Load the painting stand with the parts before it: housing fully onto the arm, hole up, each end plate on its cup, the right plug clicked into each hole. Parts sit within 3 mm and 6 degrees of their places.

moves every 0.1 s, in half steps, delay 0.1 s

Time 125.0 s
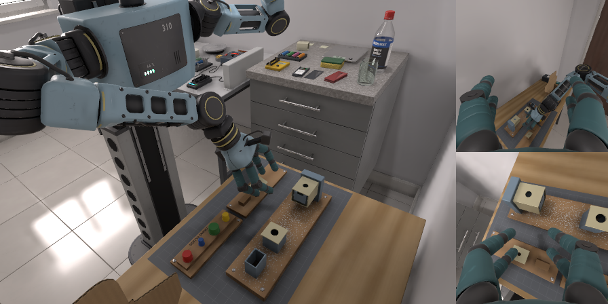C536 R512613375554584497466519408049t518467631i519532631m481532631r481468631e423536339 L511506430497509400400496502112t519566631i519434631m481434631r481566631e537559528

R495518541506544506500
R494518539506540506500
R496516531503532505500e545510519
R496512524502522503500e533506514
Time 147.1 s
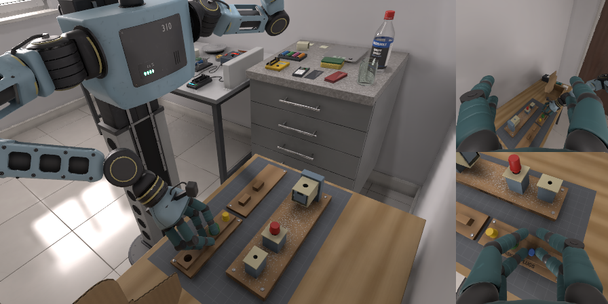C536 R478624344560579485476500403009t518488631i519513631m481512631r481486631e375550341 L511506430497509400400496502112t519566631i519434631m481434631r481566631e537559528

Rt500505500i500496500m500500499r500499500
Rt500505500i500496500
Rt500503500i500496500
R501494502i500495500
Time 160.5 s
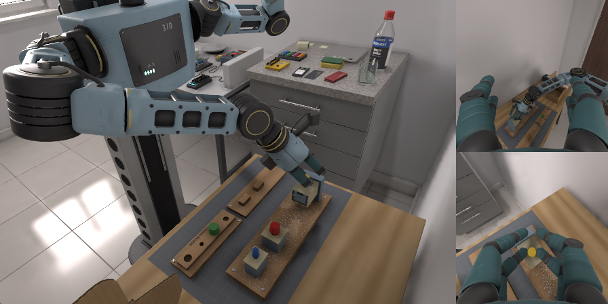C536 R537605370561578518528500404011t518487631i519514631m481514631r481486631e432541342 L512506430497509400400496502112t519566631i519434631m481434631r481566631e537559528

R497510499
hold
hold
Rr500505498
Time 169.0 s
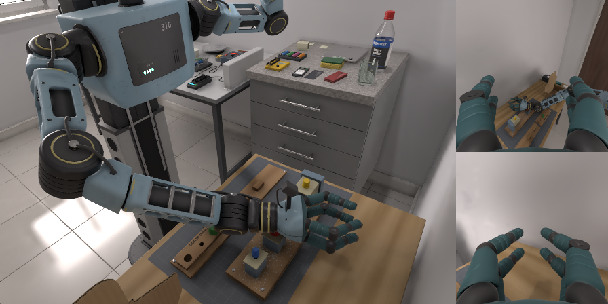C536 R547609338599499485485500401026t518479631i519521631m481521631r481479631e427572345 L511505431497509400400496502112t519566631i519434631m481434631r481566631e537559528

hold
hold
hold
hold
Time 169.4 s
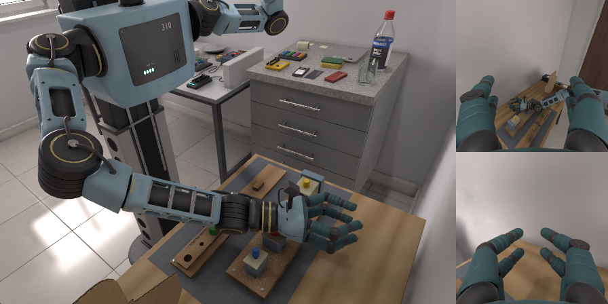C536 R548610338599502486486500401026t518479631i519521631m481521631r481479631e427571344 L511506431497509400400496502112t519566631i519434631m481434631r481566631e537559528

R496506493498506482500
R493496493498504489500
R484478482499504491500
R472462471
R455462453499502491500
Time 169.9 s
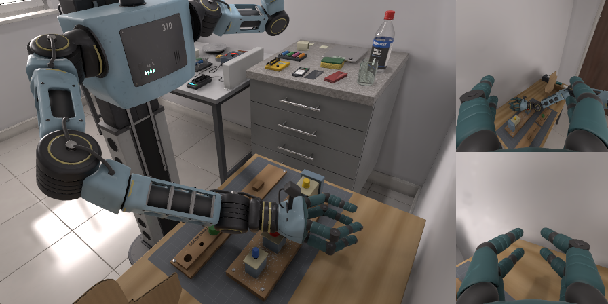C536 R547611337599503485485500401026t518479631i519521631m481521631r481479631e426571344 L512506430497509400400496502112t519566631i519434631m481434631r481566631e537559528

R442476440
R445494440
R456506450
R472514468500500496500
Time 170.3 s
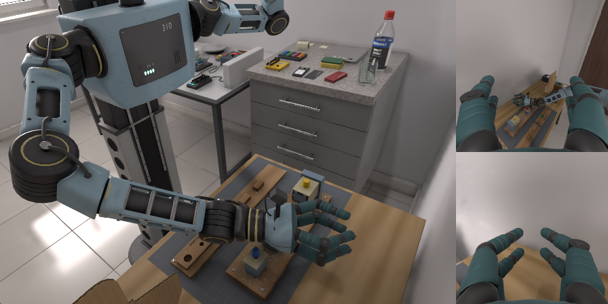C536 R540606328599500484484500401026t518479631i519521631m481521631r481479631e419568340 L511506431497509400400496502112t519566631i519434631m481434631r481566631e537559528

R485518484498500494500
R494516494497500492500
R497516499499500491500
R497518499498500489500
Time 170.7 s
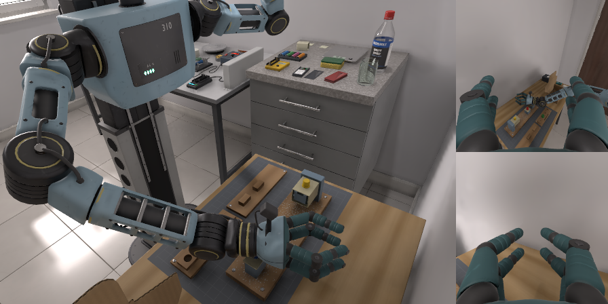C536 R536608324599498484484500401026t518479631i519521631m481521631r481479631e417569340 L511506430497509400400496502112t519566631i519434631m481434631r481566631e537558528

R497522499499500487500
R498526497
R497530499497500485500
hold
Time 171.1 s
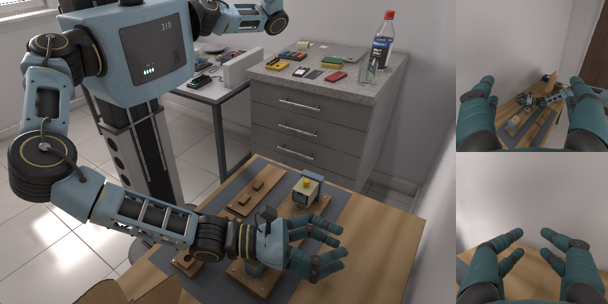C536 R536609324599498484484500401026t518479631i519521631m481521631r481479631e418569341 L511506431497509400400496502112t519566631i519434631m481434631r481566631e537559528

hold
hold
hold
hold
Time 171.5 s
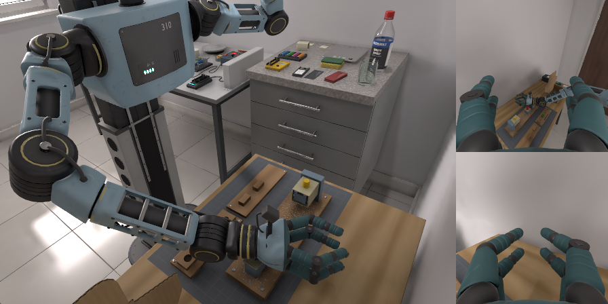C536 R537610324599501485485500401026t518479631i519521631m481521631r481479631e418569341 L511506431497509400400496502112t519566631i519434631m481434631r481566631e537559528

hold
hold
Re504550521
Re494570528
Re487584535
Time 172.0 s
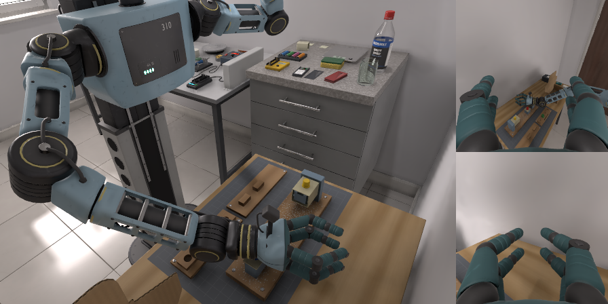C536 R537610325599501485485499401026t518479631i519521631m481521631r481479631e418570341 L511506431497509400400496502112t519566631i519434631m481434631r481566631e537559528

R495518496e490584540
Re492582543
Re496576545
Re501572547
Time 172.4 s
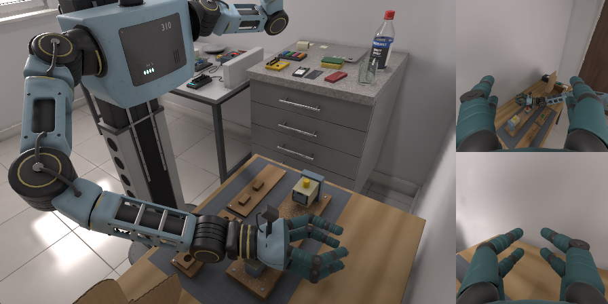C536 R537610325599500486486499401026t518479631i519521631m481521631r481479631e413579344 L511505431497509400400496502112t519566631i519434631m481434631r481566631e537559528

Re504566547
Rt500498500i500502500m500502500r500498500e507562548
R497514495500502488500t500486500i500514500m500514500r500486500
R496500498502502496500t500474500i500526500m500526500r500474500
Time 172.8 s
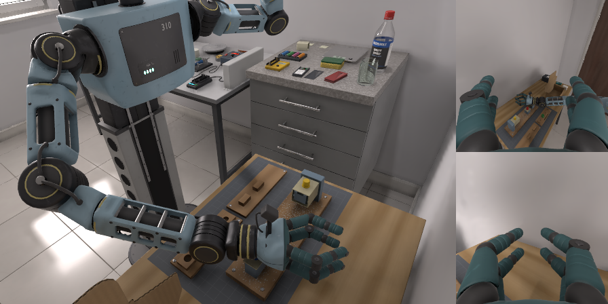C536 R537610325599499485485499401028t518478631i519522631m481522631r481478631e411588349 L511506431497509400400496502112t519566631i519434631m481434631r481566631e537559528

R492468498503502501500t500465500i500535500m500535500r500465500
R483424504501502502500t500467500i500535500m500535500r500465500
R468398521504502514500t500478499i500524499m500524499r500476499e453514509
R446396537506502527500e444520517
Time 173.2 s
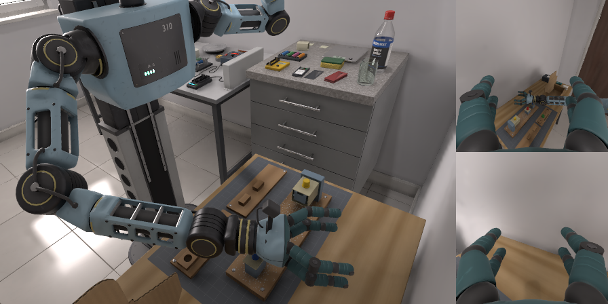C536 R536605324599505484484501401102t518440632i519558633m481558632r481442632e408590351 L512506430497509400400496502112t519566631i519434631m481434631r481566631e537559528

R428420551508506538500e443518518
R415446557509508544500e445510514
R410470563510510546500e448500505
R407482567511512547500
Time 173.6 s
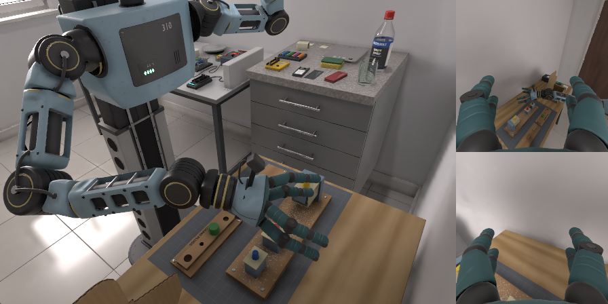C536 R525593332595526482481502402112t518434631i519565631m481566631r481434631e399593353 L511506431497509400400496502112t519566631i519434631m481434631r481566631e537559528

R407486569513512549500e462472482
R406488572513512549500e475464476
R410490570513512549500e484462472
R413492568511510547500e497468476
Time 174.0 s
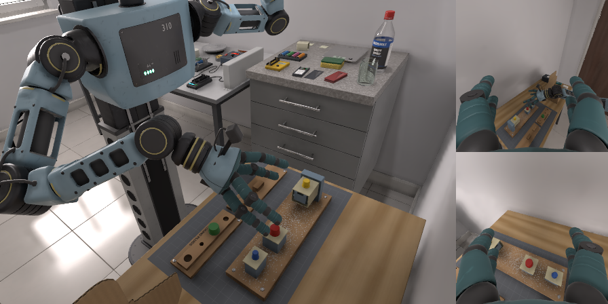C536 R510591342584550478473502404112t518434631i519566631m481566631r481434631e392590352 L511506430497509400400496502112t519566631i519434631m481434631r481566631e537559528

R425494558510510541500
R439494546508506535500
R458498531506504525500
R476498518
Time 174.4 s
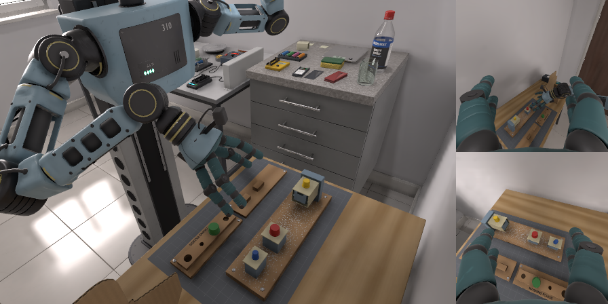C536 R498590350570567477468501405112t518434631i519566631m481566631r481434631e392586349 L511506430497509400400496502112t519566631i519434631m481434631r481566631e537559528

hold
hold
hold
hold
hold
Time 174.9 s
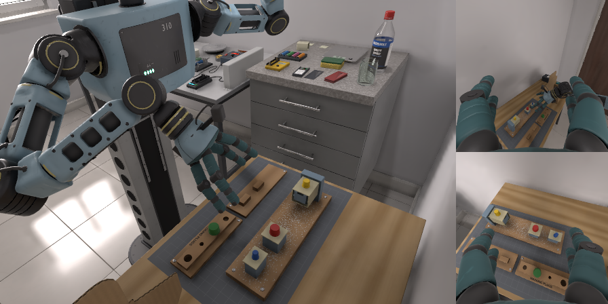C536 R496590352567571477467500405112t518434631i519566631m481566631r481434631e393585348 L511506430497509400400496502112t519566631i519434631m481434631r481566631e537559528

hold
R499502503
hold
hold
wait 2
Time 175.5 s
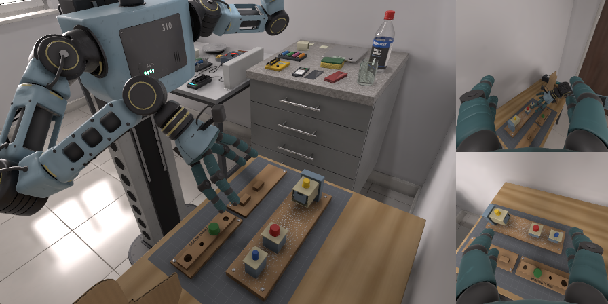C536 R496591352567571477467500405112t518434631i519566631m481566631r481434631e393585348 L511506430497509400400496502112t519566631i519434631m481434631r481566631e537559528

hold
hold
hold
hold
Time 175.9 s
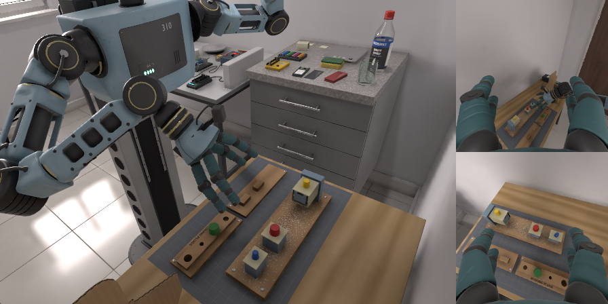C536 R496591352567571477468500405112t518434631i519566631m481566631r481434631e393585348 L511506430497509400400496502112t519566631i519434631m481434631r481566631e537559528

hold
hold
hold
hold
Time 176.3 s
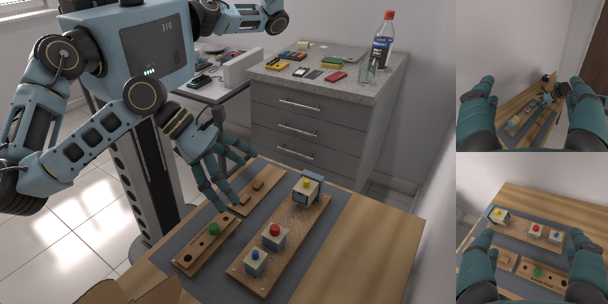C536 R496591352567571477468500405112t518434631i519566631m481566631r481434631e393585348 L511506430497509400400496502112t519566631i519434631m481434631r481566631e537559528

done
